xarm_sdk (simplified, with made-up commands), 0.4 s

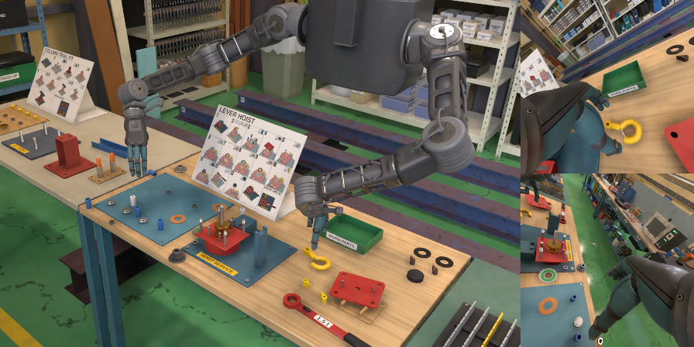R 481 -455 218, 0 1 -100, 68 73 0, 96, tips 15 -12 123, 21 106 124, 4 106 125, -13 107 122. L 316 84 94, 0 0 -100, 94 33 0, 74, tips 15 -2 124, 23 -91 126, 6 -91 125, -10 -41 66. Base. Camera 1420 696 947, -71 -53 -46, -61 79 2
right.set_servo_cartesian([481.2, -454.6, 218.2, 179.8, -0.4, 137.2])
right.set_gripper_position(850)
right.move_thumb(14.9, -12.0, 123.1)
right.move_index(21.1, 105.7, 124.2)
right.move_middle(4.0, 106.3, 125.3)
right.move_ring(-12.5, 106.7, 121.6)
left.set_servo_cartesian([316.3, 83.7, 93.7, -179.9, -0.3, 109.5])
left.set_gripper_position(655)
left.move_thumb(14.7, -2.3, 124.5)
left.move_index(23.5, -91.2, 125.8)
left.move_middle(6.4, -91.4, 125.4)
left.move_ring(-10.1, -40.5, 66.1)
base.move(0.0, 0.0, 0.0)

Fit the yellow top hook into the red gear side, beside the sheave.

right.set_servo_cartesian([481.1, -454.9, 218.1, 179.8, -0.4, 137.2])
left.set_servo_cartesian([311.2, 96.2, 49.4, -179.6, -0.7, 101.3])
left.set_gripper_position(654)
left.move_index(23.5, -91.4, 125.8)
left.move_middle(6.3, -91.6, 125.4)
left.move_ring(-10.1, -40.5, 66.2)
base.move(0.0, -0.1, 0.0)
